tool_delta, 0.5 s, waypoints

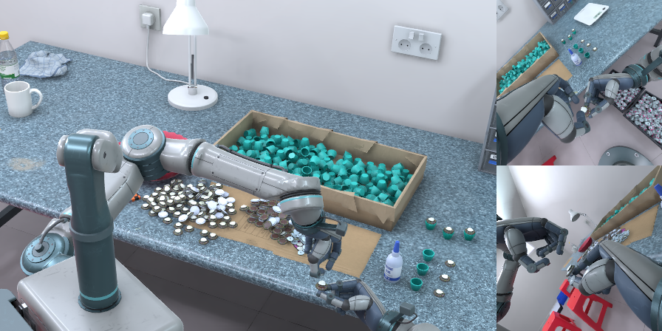R 175 1051 1173, -100 -7 3, 4 -5 100, 0, tips 21 39 122, 21 54 121, 6 30 92, -9 26 81, -17 28 72. L 172 1000 1172, -5 96 -26, -54 -25 -80, 4, tips 17 -32 104, 19 -64 105, 7 -36 86, -9 -31 77, -18 -32 69. Camera 1186, 1 53 84, 100 -2 0

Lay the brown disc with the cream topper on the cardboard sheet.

R500500500t500500500i500500500m500500499r500500499l501500500 L501501495500500500504t500505504i499494506m500500500r500500500l500499501
